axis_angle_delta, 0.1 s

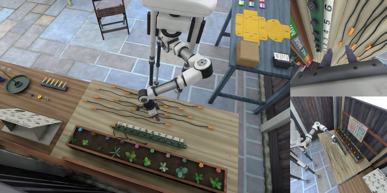R 702 42 117, 8 43 -90, -83 -47 -30, 41. Base. Camera 1146 114 1151, -48 -16 -86, -29 96 -2

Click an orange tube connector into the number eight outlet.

position: -0.7 2.6 -0.8; rotation: 0.62 0.56 -0.55 9.5
base: 0.0 0.0 0.0
